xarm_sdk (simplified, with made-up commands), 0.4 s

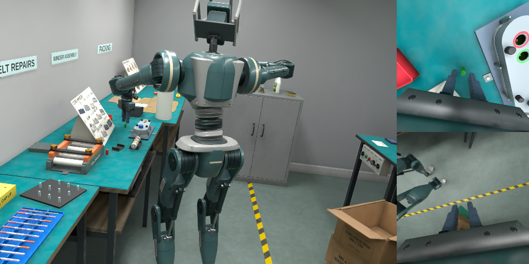R 339 -299 245, 0 0 -100, 87 -50 0, 22. L 582 240 46, 0 0 -100, -92 -39 0, 28. Base. Camera -1367 730 644, 85 -43 -30, -42 -90 12
right.set_servo_cartesian([339.1, -299.3, 244.9, 179.9, 0.0, 60.2])
right.set_gripper_position(169)
left.set_servo_cartesian([581.7, 239.9, 46.1, -179.9, 0.1, -67.2])
left.set_gripper_position(215)
base.move(0.0, 0.0, 0.0)

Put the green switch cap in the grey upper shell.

right.set_servo_cartesian([339.4, -299.0, 244.6, 179.9, 0.0, 60.2])
left.set_servo_cartesian([581.0, 239.9, 34.6, -180.2, -0.3, -67.2])
base.move(0.1, -0.1, 0.0)
